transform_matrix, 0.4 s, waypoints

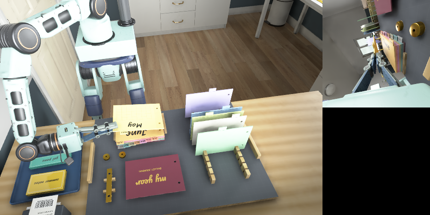R 475 29 110, -22 97 -11, -1 -11 -99, 3. Base. Camera 1020 153 745, -69 8 -72, 16 99 -5
matrix: 0.975 -0.009 -0.223 0.475 0.220 -0.112 0.969 0.029 -0.033 -0.994 -0.107 0.110; gripper: 0.003
base: 0.000 0.000 0.000

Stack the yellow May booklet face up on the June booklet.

matrix: 0.975 -0.009 -0.222 0.475 0.219 -0.110 0.969 0.029 -0.033 -0.994 -0.105 0.099; gripper: 0.000
